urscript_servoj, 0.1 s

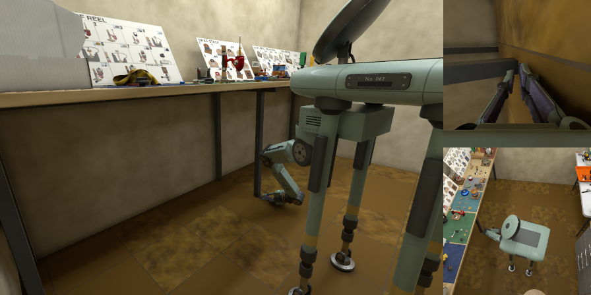R joints 17 73 144 82 156 93 -62, 705 -277 21, 93 17 -34, -34 -6 -94, 11. Torso joints 116. Base. Camera -223 732 802, 78 -55 -30, -58 -81 -2
servoj([0.3042, 1.2749, 2.5124, 1.4270, 2.7278, 1.6281, -1.0798])
rq_move(231)
set_torso([0.116])
set_base([0.000, 0.000, 0.0000])

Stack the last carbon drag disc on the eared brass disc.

servoj([0.3006, 1.2758, 2.5157, 1.4194, 2.7300, 1.6174, -1.0783])
rq_move(229)
set_base([0.000, 0.000, 0.0001])
